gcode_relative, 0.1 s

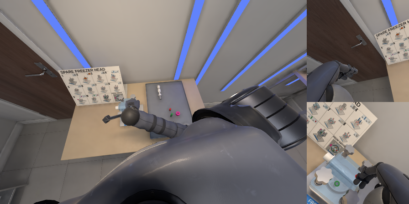R 374 -32 216, 0 0 -100, 96 -28 0, 46, tips 15 16 125, 24 77 125, 6 78 126, -10 39 65, -22 39 59. L 414 449 536, 0 0 -100, -100 0 0, 96, tips 15 12 123, 21 -106 124, 4 -106 125, -13 -107 122, -28 -104 102. Base. Head -29 62. Camera 106 -30 791, 41 -22 -89, -48 -88 0

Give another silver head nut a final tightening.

T1 G91 G1 X0.3 Y0.9 Z2.9 A0.1 B-0.1 C8.2 S46.1
